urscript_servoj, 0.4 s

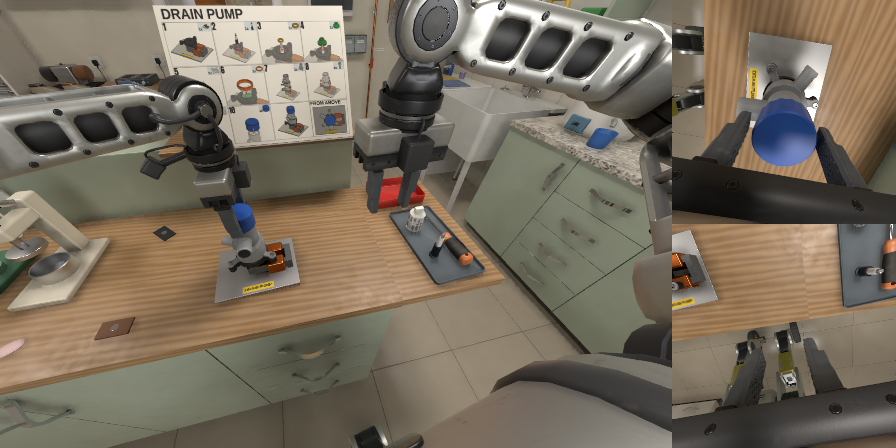R joints 109 55 -88 121 109 -99 72, 350 -201 255, 0 0 -100, -7 -100 0, 42. L joints 99 16 -97 78 -81 87 -38, 496 42 171, 0 0 -100, 99 -16 0, 70. Torso joints 456. Base. Head -20 44. Camera 117 -28 473, 68 -25 -69, -34 -94 0
servoj([1.9036, 0.9676, -1.5349, 2.1158, 1.9010, -1.7325, 1.2506]) # right
rq_move(157) # right
servoj([1.7198, 0.2766, -1.6936, 1.3558, -1.4147, 1.5211, -0.6608]) # left
rq_move(93) # left
set_torso([0.456])
set_base([0.000, 0.000, 0.0000])
set_head([-0.3503, 0.7666])

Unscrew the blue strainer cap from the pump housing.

servoj([1.7051, 0.2802, -1.6712, 1.3567, -1.4320, 1.5348, -1.6039]) # left
set_head([-0.3482, 0.7661])
